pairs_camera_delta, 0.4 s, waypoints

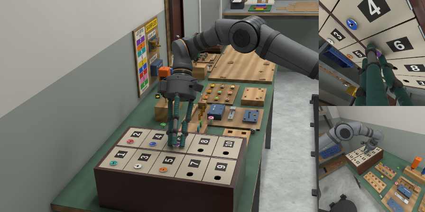R 50 108 1203, -10 97 -22, 23 24 94, 28. Base. Camera 755, -6 -91 -41

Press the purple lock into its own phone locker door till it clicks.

position x=+0 y=+1 z=+1 rotation rx=+0.2 ry=+0.5 rz=+0.0 grip=+15 | base forward=+0 left=+0 turn_left=+0.0
